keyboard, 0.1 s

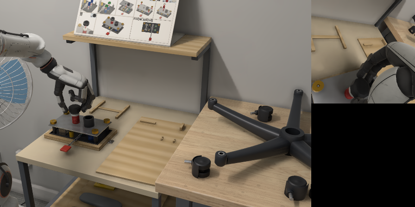R -314 660 1319, -1 100 -2, 95 2 31, 48, tips 21 32 177, 34 101 178, 9 101 178, -14 57 90, -31 56 81. Base. Camera 785, 0 44 90, 100 -1 0

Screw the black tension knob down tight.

> q9 ring -1 0 1
